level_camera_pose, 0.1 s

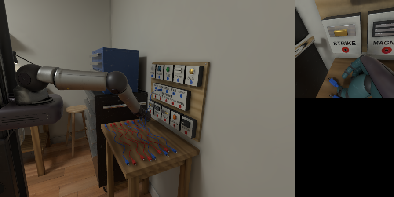R -25 422 1120, -29 70 65, 91 0 41, 10, tips 15 29 124, 15 65 125, 7 43 74, -10 40 66, -21 40 59. Base. Camera 456, 1 23 97, 100 -4 0
R494606530471570565591500541010t500500500i500500500m500500500r500500500l500500500 B500500500

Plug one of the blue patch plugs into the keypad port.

R493606531475570567594500535010
